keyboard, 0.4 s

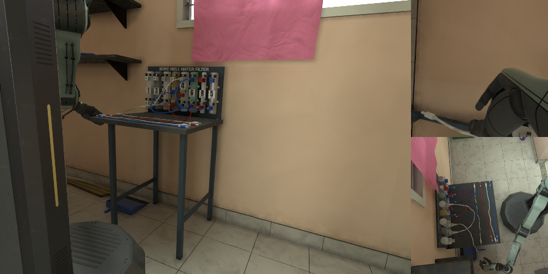R -691 233 1452, 77 63 11, -11 -4 99, 11, tips 19 35 149, 21 77 151, 8 53 90, -13 49 80. Base. Camera 887, 1 20 98, 100 -5 0

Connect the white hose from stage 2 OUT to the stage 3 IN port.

> d1 f32
